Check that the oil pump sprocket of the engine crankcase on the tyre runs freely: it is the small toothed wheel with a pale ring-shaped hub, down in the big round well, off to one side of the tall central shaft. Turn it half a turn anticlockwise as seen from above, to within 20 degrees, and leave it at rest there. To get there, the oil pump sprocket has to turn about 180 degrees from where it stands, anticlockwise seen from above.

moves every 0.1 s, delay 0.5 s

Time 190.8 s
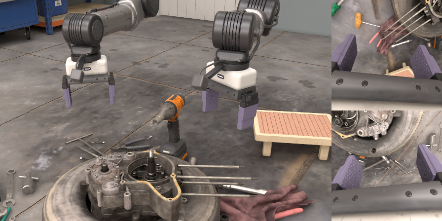C525 R452594475502600498401502485094e480544552 L531586437499600500442499581094e559546513

hold
R507501500498497499500
R519504501494493498500
R532507503491489498500
R542510504489487497500
R548511504488486497500
R548511504488486497500e517502526
R547512504488486497500e513502525
R545513504488486496500
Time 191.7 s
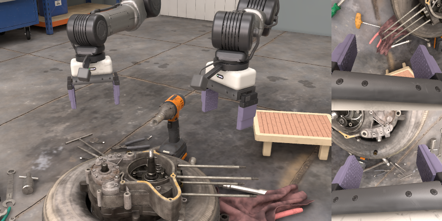C525 R457595475504600493402503478094e481544554 L530586436499600500442499581094e559546513

R545515504488486496500
R545517504488486496500
R543520504489486497500
R538523503490487497500
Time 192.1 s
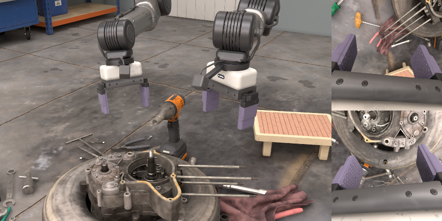C525 R476599477511597479409501459094e489545564 L531586437499600500442499581094e559546513

R528523502493491498500
R516522502e497500498
R507515501
R501507500
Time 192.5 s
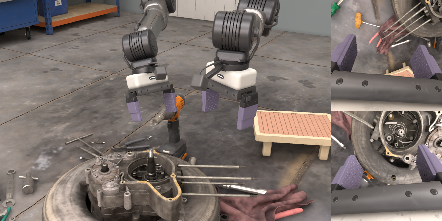C525 R494606479521592466419497442094e494546573 L531586437499600500442499581094e559546513

hold
R500500500
hold
R500500500e493502501
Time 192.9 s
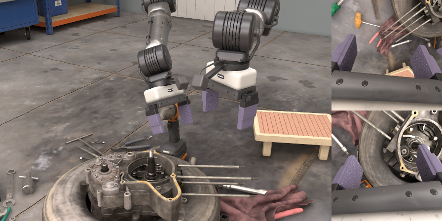C525 R504614479527588461425494434094e494546574 L531586437499600500442499581094e559546513

Re483504501
Re475504501
Re472504500
R499503500e473503498
R501516501e482501494
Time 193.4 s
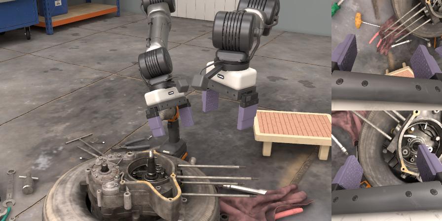C525 R505616480527588461425494434094e494546574 L531586437499600500442499581094e559546513

R501530502e493499488
R502539503e499498484
R502538502e500498481
R501532503
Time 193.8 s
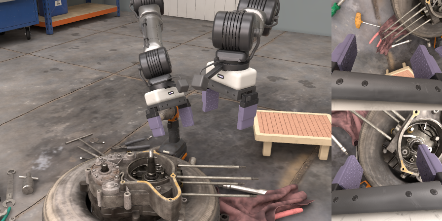C525 R505616479527588461425494434094e485547574 L531586437499600500442499581094e559546513

R500523502
R499516502
R500511501
R500507500
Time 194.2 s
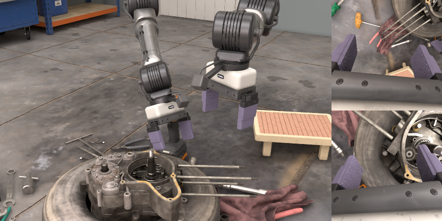C525 R505628480527588461425494434094e481547569 L531586437499600500442499581094e559546513

R500504500
R500504500
R500504500
R499504500
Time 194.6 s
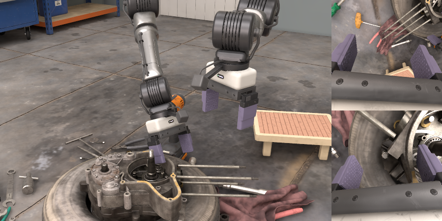C525 R505637481527588461425494434094e481546563 L531586437499600500442499581094e559547513

R498505499
R497505498
R496505496
R497504495
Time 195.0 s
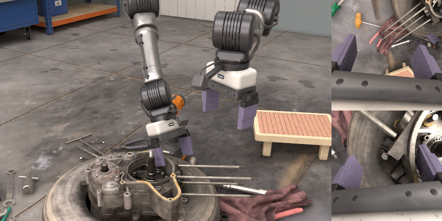C525 R505639481527588461425494434094e481546561 L531586437499600500442499581094e559547513

R499504495e493497487
R502504495e493497486
R503504495
R505504496
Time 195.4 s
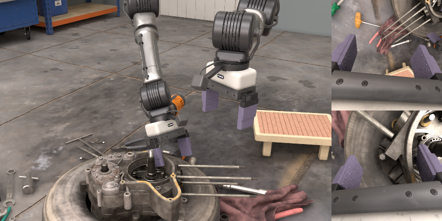C525 R504639480526588460425492435094e481546560 L531586437499600500442499581094e559546513

R506504497
R507504498
R508504500
R508504501
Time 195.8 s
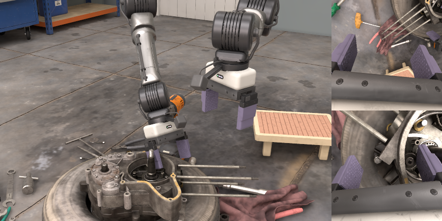C525 R503639478525588460425492434094e480545557 L531586437499600500442499581094e559546513

R509504502
R508504504
R507504505
hold
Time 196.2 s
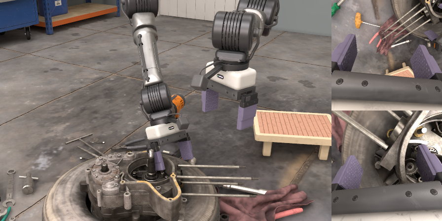C525 R505639476525588460425492434094e481544554 L531586437499600500442499581094e559546513

R504504504
hold
hold
R501500502
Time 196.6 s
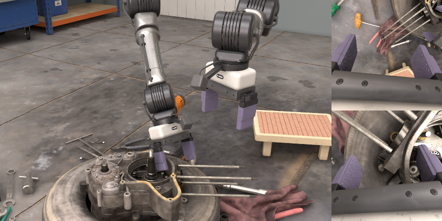C525 R507639476525588460425492435094e482544554 L531586436499600500442499581094e559546513

R499495501
R498488501
R497480502
R497471504
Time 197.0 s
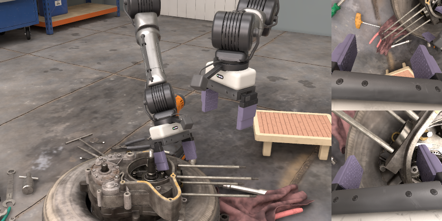C525 R507639476525588460425492434094e483544554 L530586436499600500442499581094e559546513

R497462506
R498455506e494505532
R498451505e494503528
R497453504e495502523
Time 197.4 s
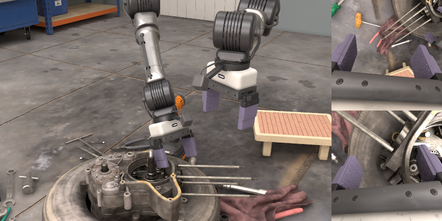C525 R507636476527588461425494434094e482545556 L531586436499600500442499581094e559547513

R496461504e497501517
R498478503
R500492501
hold
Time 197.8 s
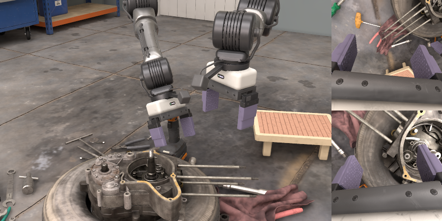C525 R506623478527588461425494434094e480547569 L531586437499600500442499581094e559547513

hold
hold
hold
hold
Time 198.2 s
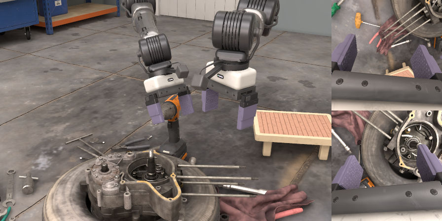C525 R505607480527588461425494434094e479548576 L531586437499600500442499581094e559547513

hold
hold
hold
hold
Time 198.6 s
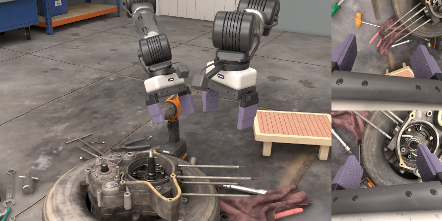C525 R505607480527588461425494434094e479548576 L531586437499600500442499581094e559547513

hold
hold
hold
hold
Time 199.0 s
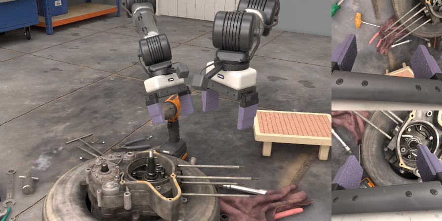C525 R505607480527588461425494434094e479548576 L531586437499600500442499581094e559547513

done
